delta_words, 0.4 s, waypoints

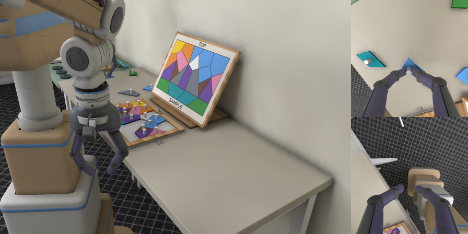R -142 372 498, 0 100 0, -100 0 -8, 23, tips 0 -20 146, 0 20 146. L -308 459 1340, 0 100 0, 98 0 20, 7, tips 0 11 146, 0 -12 146. Base. Camera 528, 1 45 89, 100 -2 0

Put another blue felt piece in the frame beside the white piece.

R right 0 tipaway 0t500500500i500500500 L right 100 up 6 near 134 cw 11 close 7t500497499i500504498 B500500500
